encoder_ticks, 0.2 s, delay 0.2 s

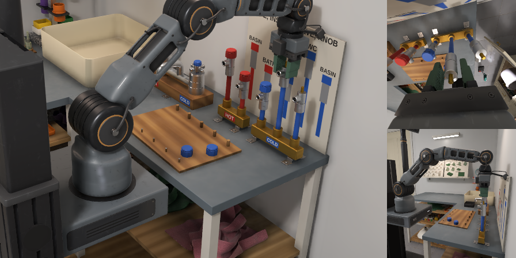R joints 2 42 58 0 80 -1, 633 -17 1013, 0 1 -100, -1 -100 -1, 36. Torso joints 450. Base. Camera -546 -1057 1667, 56 67 -48, 79 -62 5
2069,2524,2709,2052,2957,2035,36,450,0,0,2048

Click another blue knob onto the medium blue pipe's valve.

2068,2502,2702,2052,2987,2035,36,451,0,0,2048
